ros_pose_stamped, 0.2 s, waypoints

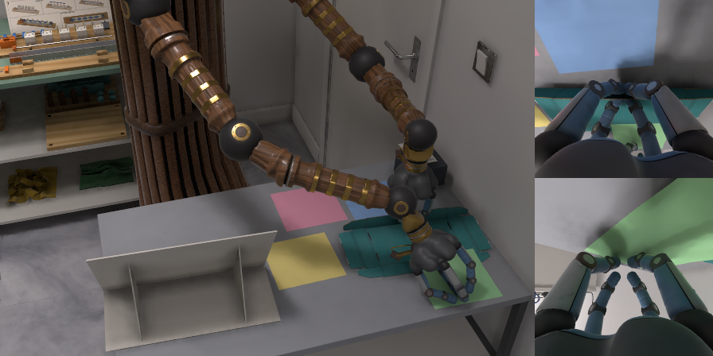R 1020 -105 27, 65 11 -75, 41 78 47, 25, tips 0 -22 178, 22 0 179, 0 22 179, -22 0 179. L 775 40 35, 0 0 -100, -13 99 0, 2, tips 0 11 177, 10 1 177, 0 -11 177, -10 0 177. Base. Camera 1413 -1260 1296, -52 58 -62, 75 66 -1
right_pose: {position: {x: 1.0204, y: -0.1047, z: 0.0267}, orientation: {x: 0.286, y: 0.892, z: 0.161, w: 0.312}}
right_gripper: {position: 0.0247}
right_thumb: {thumb_x: 0.0000, thumb_y: -0.0221, thumb_z: 0.1784}
right_index: {index_x: 0.0224, index_y: 0.0001, index_z: 0.1791}
right_middle: {middle_x: 0.0001, middle_y: 0.0222, middle_z: 0.1789}
right_ring: {ring_x: -0.0224, ring_y: -0.0002, ring_z: 0.1787}
left_pose: {position: {x: 0.7753, y: 0.0396, z: 0.0351}, orientation: {x: -0.064, y: 0.998, z: -0.001, w: 0.001}}
left_gripper: {position: 0.0019}
left_thumb: {thumb_x: 0.0000, thumb_y: 0.0109, thumb_z: 0.1769}
left_index: {index_x: 0.0103, index_y: 0.0006, index_z: 0.1770}
left_middle: {middle_x: -0.0001, middle_y: -0.0107, middle_z: 0.1770}
left_ring: {ring_x: -0.0104, ring_y: -0.0005, ring_z: 0.1773}
base: {forward: 0.0000, left: 0.0000, turn_left: 0.000}

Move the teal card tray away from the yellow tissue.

right_pose: {position: {x: 1.0194, y: -0.1052, z: 0.0227}, orientation: {x: 0.287, y: 0.892, z: 0.161, w: 0.310}}
right_gripper: {position: 0.0324}
right_thumb: {thumb_x: 0.0000, thumb_y: -0.0292, thumb_z: 0.1817}
right_index: {index_x: 0.0220, index_y: 0.0003, index_z: 0.1790}
right_middle: {middle_x: 0.0001, middle_y: 0.0223, middle_z: 0.1788}
right_ring: {ring_x: -0.0226, ring_y: -0.0002, ring_z: 0.1793}
left_pose: {position: {x: 0.7656, y: 0.0452, z: 0.0371}, orientation: {x: -0.072, y: 0.997, z: -0.001, w: 0.000}}
left_gripper: {position: 0.0000}
left_thumb: {thumb_x: 0.0000, thumb_y: -0.0116, thumb_z: 0.1609}
left_index: {index_x: -0.0227, index_y: -0.0014, index_z: 0.1510}
left_middle: {middle_x: 0.0009, middle_y: 0.0223, middle_z: 0.1520}
left_ring: {ring_x: 0.0236, ring_y: 0.0016, ring_z: 0.1503}
